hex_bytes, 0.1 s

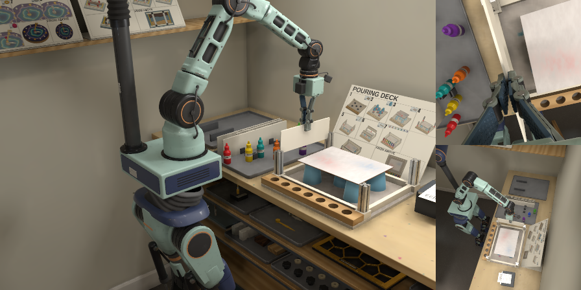R 299 603 1680, -3 100 -2, 61 0 -79, 3. Base. Camera 1647, -1 37 93, 100 4 0

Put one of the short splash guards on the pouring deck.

7F67FC87B7FA81F7F2FFF800800800
